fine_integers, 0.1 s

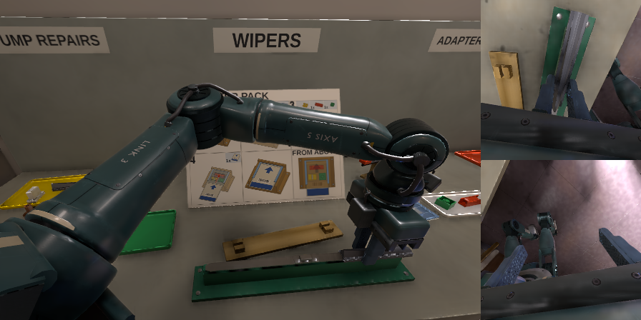R 286 -304 260, 0 0 -100, 0 -100 0, 110. L 437 -1 57, 0 0 -100, -78 -62 0, 19. Base. Head 33 29. Camera 106 49 383, 73 48 -49, 54 -84 0
28561,-30378,25961,-31404,24,6,11000,43724,-143,5696,28266,-13685,73,1932,0,0,0,5751,5076

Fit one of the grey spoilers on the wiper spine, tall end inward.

28521,-30366,25989,-31414,24,-6,11000,41654,2316,5596,28307,-13705,-44,965,-2,-2,0,5749,5075
